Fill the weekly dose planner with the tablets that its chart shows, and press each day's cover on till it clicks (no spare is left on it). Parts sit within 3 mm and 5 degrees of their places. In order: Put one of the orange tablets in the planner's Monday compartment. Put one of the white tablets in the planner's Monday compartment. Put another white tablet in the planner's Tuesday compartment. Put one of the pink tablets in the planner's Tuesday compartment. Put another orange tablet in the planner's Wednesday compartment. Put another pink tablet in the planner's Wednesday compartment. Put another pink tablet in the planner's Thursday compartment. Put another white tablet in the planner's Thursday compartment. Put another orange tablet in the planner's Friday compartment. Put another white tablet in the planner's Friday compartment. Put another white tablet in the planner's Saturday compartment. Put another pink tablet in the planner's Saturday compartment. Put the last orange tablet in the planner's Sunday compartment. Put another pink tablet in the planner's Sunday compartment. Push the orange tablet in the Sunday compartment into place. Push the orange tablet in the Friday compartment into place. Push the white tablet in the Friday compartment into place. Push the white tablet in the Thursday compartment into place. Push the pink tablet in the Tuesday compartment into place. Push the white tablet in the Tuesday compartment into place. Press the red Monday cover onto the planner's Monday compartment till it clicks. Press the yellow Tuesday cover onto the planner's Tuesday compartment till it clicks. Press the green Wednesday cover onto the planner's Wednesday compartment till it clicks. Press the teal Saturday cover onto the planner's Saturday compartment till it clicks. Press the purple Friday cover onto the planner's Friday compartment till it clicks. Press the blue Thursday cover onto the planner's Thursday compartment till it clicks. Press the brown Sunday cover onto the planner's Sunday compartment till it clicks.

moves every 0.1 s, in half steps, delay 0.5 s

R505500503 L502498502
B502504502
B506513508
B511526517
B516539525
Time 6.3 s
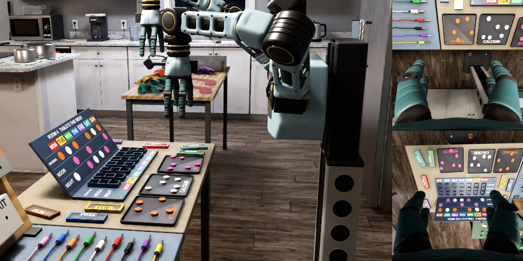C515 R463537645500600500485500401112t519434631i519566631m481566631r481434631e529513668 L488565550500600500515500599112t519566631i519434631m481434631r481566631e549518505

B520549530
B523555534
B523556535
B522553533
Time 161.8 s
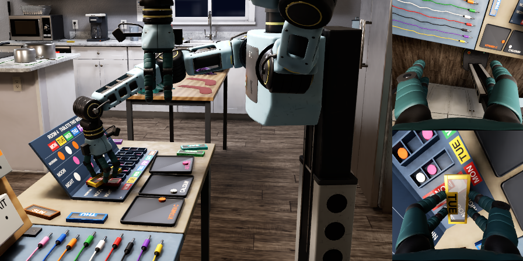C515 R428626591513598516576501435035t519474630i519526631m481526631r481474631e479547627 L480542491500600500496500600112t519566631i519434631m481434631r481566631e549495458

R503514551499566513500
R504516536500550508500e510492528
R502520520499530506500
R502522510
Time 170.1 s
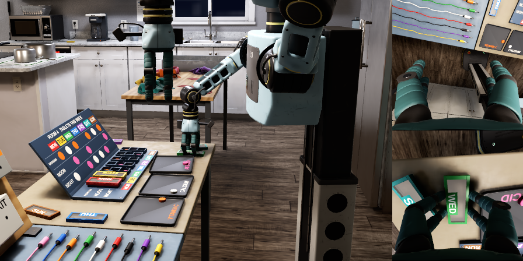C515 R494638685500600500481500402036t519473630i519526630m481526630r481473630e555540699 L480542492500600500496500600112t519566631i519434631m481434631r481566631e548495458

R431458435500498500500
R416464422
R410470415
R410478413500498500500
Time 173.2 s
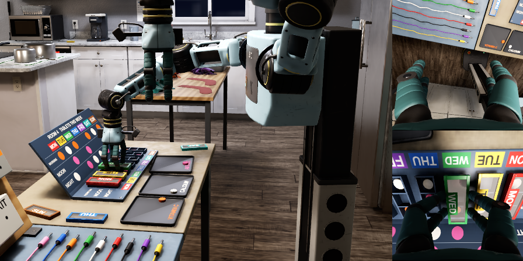C515 R430630627500600500485500401036t519474631i519525631m481526631r481474630e488545666 L480542491500600500496500600112t519566631i519434631m481434631r481566631e549496458

R502510500i500470487m500470487r500530488
R502512500t500518494
R502514500
R502516502
R502518502
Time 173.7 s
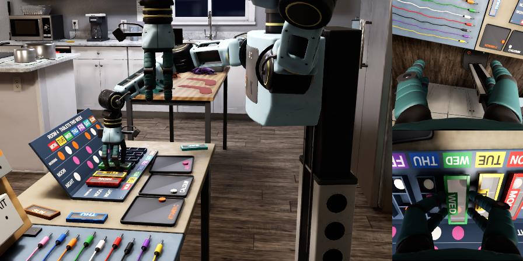C515 R430631627500600500485500401035t519474630i519525631m481525630r481474630e489545666 L480542491500600500496500600112t519566631i519434631m481434631r481566631e549496458

R502520502
R502526502
R502530502
R502530502
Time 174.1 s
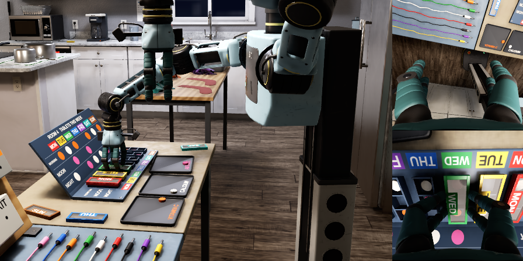C515 R430633627501600500485500401035t519474630i519525630m481525630r481474630e488546665 L480542491500600500496500600112t519566631i519434631m481434631r481566631e549496458

R503526503
R503510503
R503496503
R503494503
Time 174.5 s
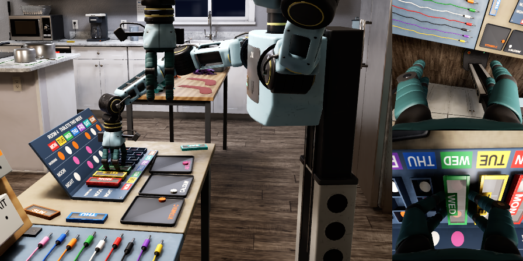C515 R430634627500600500485500401035t519474630i519524630m481524630r481474630e488547664 L481542491500600500496500600112t519566631i519434631m481434631r481566631e549496458

hold
hold
R502496502
hold
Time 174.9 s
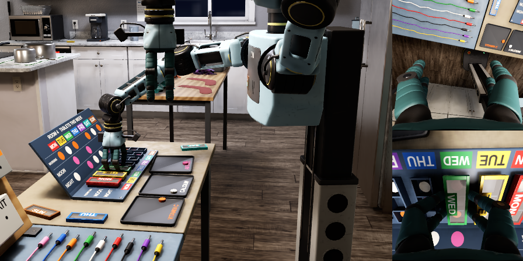C515 R430634626500600500485500401035t519473630i519524630m481524630r481473630e488547664 L481542491500600500496500600112t519566631i519434631m481434631r481566631e548496458

Rt500515496i500478492m500478492r500524492
Rt500505499i500492498m500492498r500508498
R502494502t500499500i500501500m500501500r500499500
R502482502t500499500i500501500m500501500r500498500
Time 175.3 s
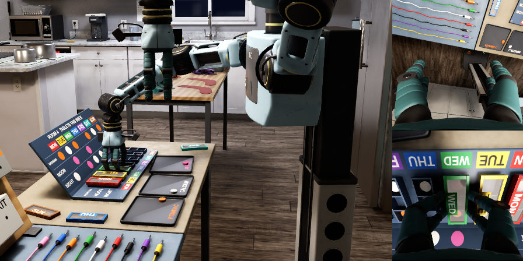C515 R430634626501600500485500401035t519473630i519524630m481524630r481474630e488546665 L480542491500600500496500600112t519566631i519434631m481434631r481566631e549496458

R505470503t500499500r500499500
R516466517t500498500i500501500m500501500r500498500
R532474536500496500500i500504500m500503500r500497500
R554480562500494500500t500497500m500504500
R571482583500490500500t500498501i500504501m500504501e562474581
R584484594500488500500
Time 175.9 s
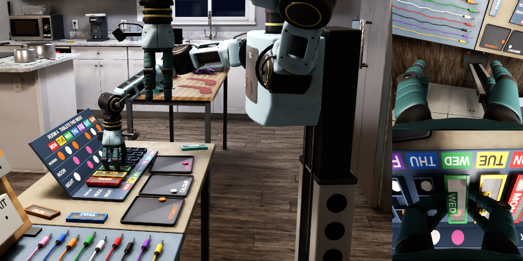C515 R430632627501600500485500401039t519472630i519527630m481527630r481472630e488546665 L480542491500600500496500600112t519566631i519434631m481434631r481566631e549496458

R587488600500488498500t500499501r500499501
R587492600500488498500i500501500
R587494600502488498500
R587496600502488498500
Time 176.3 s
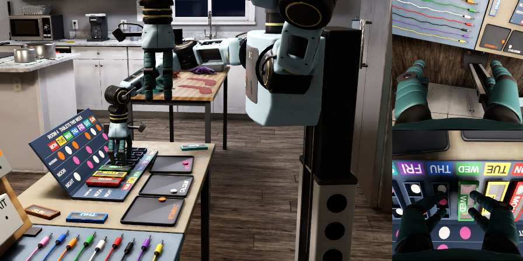C515 R436627633500600500488500401044t519469630i519530630m481529630r481469630e492543672 L480542491500600500496500600112t519566631i519434631m481434631r481566631e549496458

R589498601502488498500
R589500601500488498500
R589502599500488500500
R587504598500490500500
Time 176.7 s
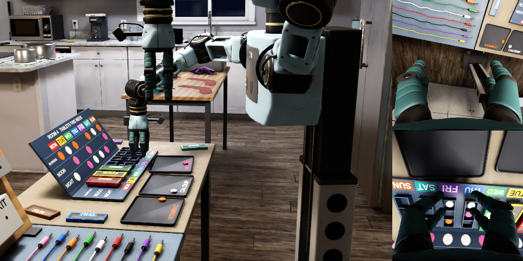C515 R450625650500600500495500400048t519468631i519532631m481532631r481468631e507539687 L480542492500600500496500600112t519566631i519434631m481434631r481566631e549496458

R587506598502490500500
R587508598502488498500
R587510598502488500500
R587514598500488500500
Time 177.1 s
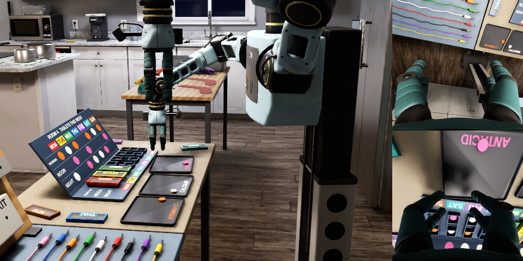C515 R466625668500600500502500400048t519468631i519532631m481532631r481468631e527540697 L480542492500600500496500600112t519566631i519434631m481434631r481566631e549496458

R584518594500490500500e581502489
R571520581502490500500e561504489
R554522560
R532516534502496500500
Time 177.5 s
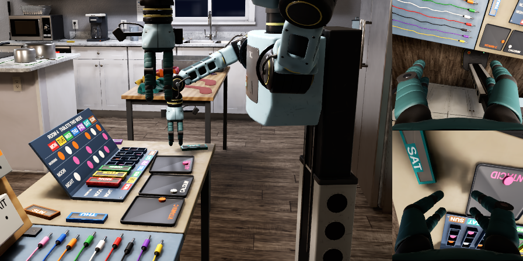C515 R481626685500600500509500400048t519468631i519532631m481532631r481468631e547540700 L480542492500600500496500600112t519566631i519434631m481434631r481566631e548496458

hold
hold
hold
hold
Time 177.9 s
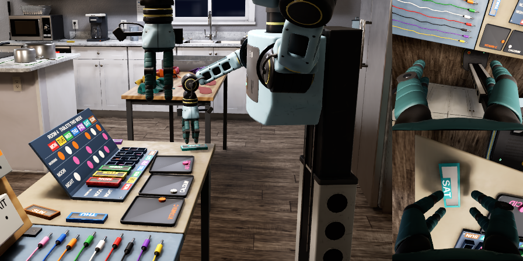C515 R494629701499600500516500401048t519468631i519532631m481532631r481468631e562540698 L480542492500600500496500600112t519566631i519434631m481434631r481566631e548495458

R502498500
R502500500
R502516500
R500532498500498498500
R500540498
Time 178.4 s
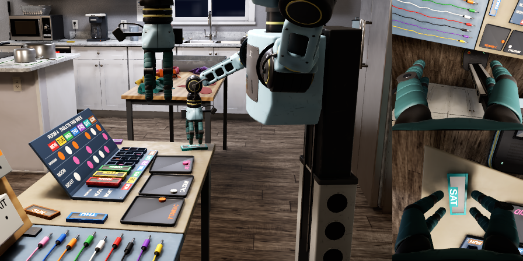C515 R497631704500600500517500401048t519468631i519532631m481532631r481468631e564540697 L480542492500600500496500600112t519566631i519434631m481434631r481566631e548495458

R502536500
R502522500
hold
hold
Rt500506500i500494500m500494500r500506500
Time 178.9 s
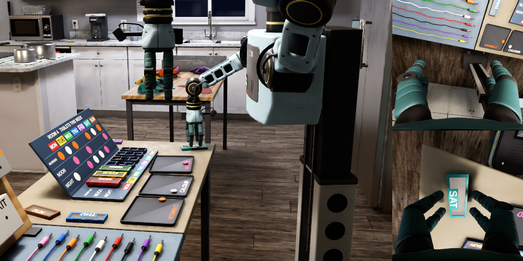C515 R497634704500600500517500401048t519468631i519532631m481532631r481468631e563540698 L480542492500600500496500600112t519566631i519434631m481434631r481566631e548495458

Rt500502500i500498500m500498500r500502500
Rt500506499i500491499m500491499r500510499
Rt500511497i500483496m500483496r500518496
R502498500t500514496i500479494m500479494r500523494
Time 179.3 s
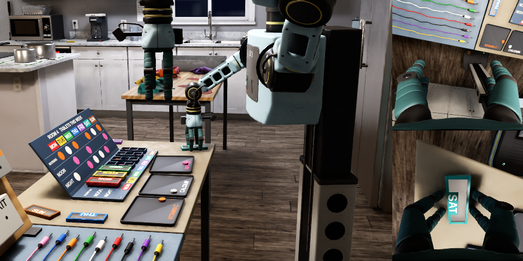C515 R497638704501600500517500402048t519468631i519532631m481532631r481468631e560540698 L480542492500600500496500600112t519566631i519434631m481434631r481566631e548495458

R502488500r500520494
R500474498500502500500
R486460491500504500500
R469454480500506500500
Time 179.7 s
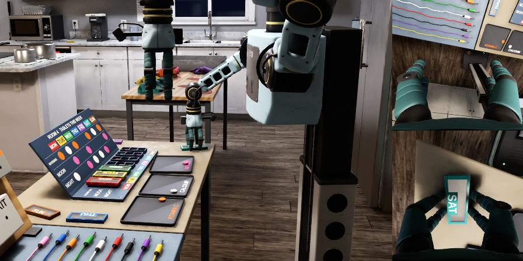C515 R497638704500600500517500402040t519472631i519528631m481528631r481470631e560540698 L480542492500600500496500600112t519566631i519434631m481434631r481566631e548495458

R439452462500510500500
R411454448500514500500
R392462437500516500500
R385472433500518500500
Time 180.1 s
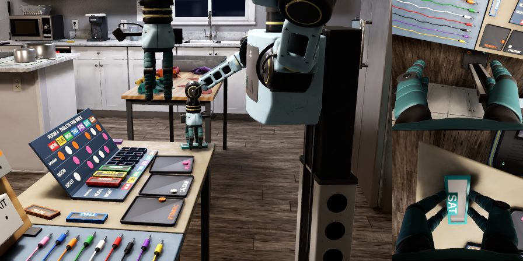C515 R497637704501600500517500401036t519474630i519526631m481526631r481474631e561540698 L480542492500600500496500600112t519566631i519434631m481434631r481566631e548495458

R383480431500518502500
R382488429500518502500
R383494431500516502500
R383500431500516502500e371496462
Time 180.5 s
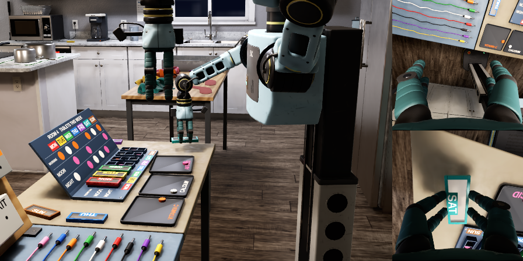C515 R488629699500600500512500401036t519474630i519526631m481526631r481474631e556540699 L480542492500600500496500600112t519566631i519434631m481434631r481566631e548495458

R383504431500516502500e375498449
R385508433500516502500e381500440
R404514443500514502500
R427518456500512502500
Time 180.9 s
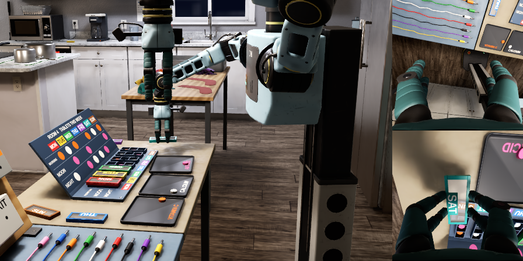C515 R467625687501600500501500400036t519474630i519526631m481526631r481474631e536539699 L480542492500600500496500600112t519566631i519434631m481434631r481566631e548495458

R458520476
R484520491
R500514500
hold
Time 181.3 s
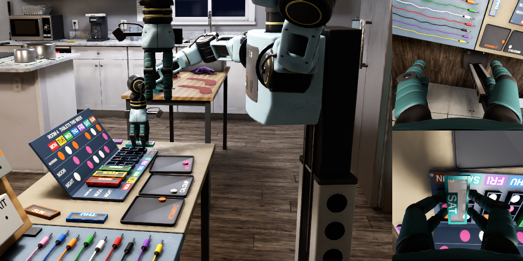C515 R444626674501600500490500401036t519474630i519526631m481526631r481474631e514539691 L480542492500600500496500600112t519566631i519434631m481434631r481566631e549495458

R502502500
R502500500500500502500
hold
hold
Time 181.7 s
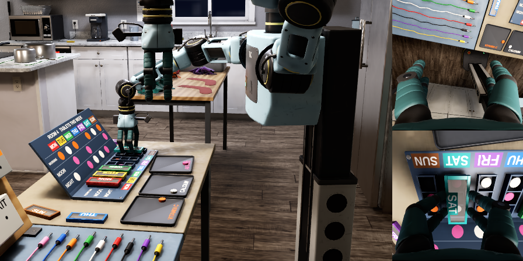C515 R436630670501600500486500401036t519474630i519526631m481526631r481474631e503541684 L480542492500600500496500600112t519566631i519434631m481434631r481566631e549496458

R502500502498500500500t500514496i500477492m500478492r500522492
R502504502t500519494i500470488m500470488r500530488
R502508502498498500500i500469487m500469487
R502510500t500519494r500531488
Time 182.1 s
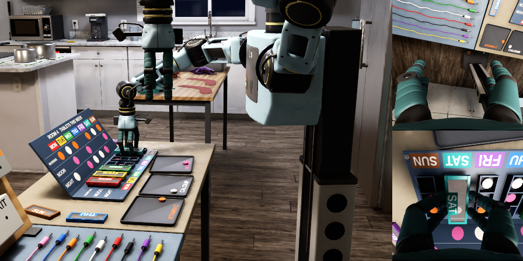C515 R436631670500600500486500401036t519474630i519526631m481526631r481474631e503542684 L480542492500600500496500600112t519566631i519434631m481434631r481566631e549495458

R502514500r500531487
R502516500
R502518500
R502518500
